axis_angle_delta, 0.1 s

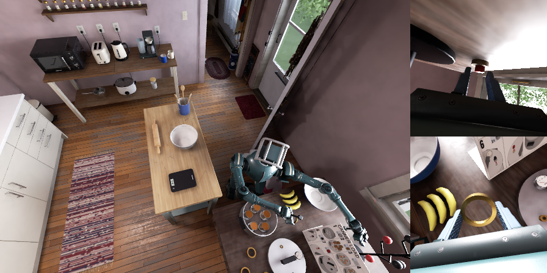R 419 241 161, -2 62 -79, 100 3 0, 67. L 465 857 30, 47 65 -60, -81 59 0, 31. Base. Camera 744 -439 1565, -55 -6 -83, -18 98 4

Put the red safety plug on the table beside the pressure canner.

right position: 0.0 0.0 0.0; gripper: 5.7
left position: 0.3 0.3 -0.4; gripper: 3.1
base: 0.0 0.0 0.0
